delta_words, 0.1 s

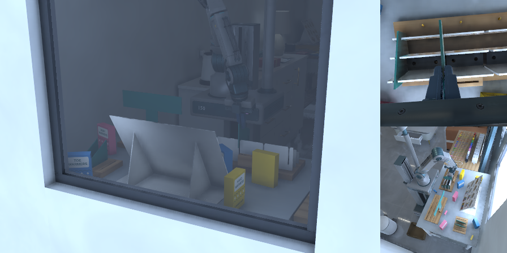R 202 553 1850, 12 97 23, 89 0 -46, 3. Base. Camera 1507, 0 29 96, 100 1 0

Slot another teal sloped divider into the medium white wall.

R down 25 tipaway 0 close 3 B500500500
